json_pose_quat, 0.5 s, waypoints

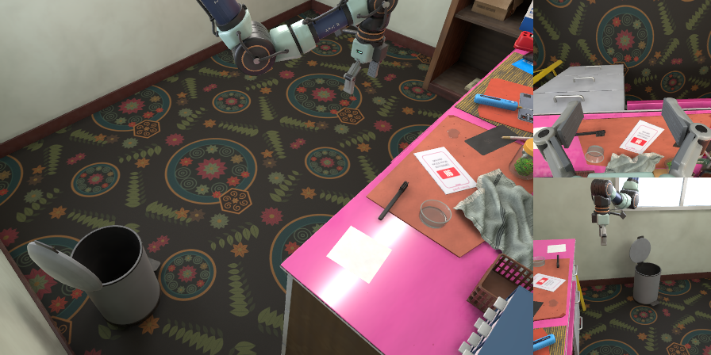R 256 380 937, 0 0 -100, 0 100 0, 96. Base. Camera 714 -441 1546, -48 48 -73, 71 70 0
{"arm": {"position": [0.256, 0.380, 0.937], "rotation": [0.001, 0.000, 1.000, 0.001], "gripper": 0.096}, "base": [0.000, 0.000, 0.000]}

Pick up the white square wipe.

{"arm": {"position": [0.286, 0.344, 0.928], "rotation": [0.001, -0.004, 1.000, 0.001], "gripper": 0.084}}
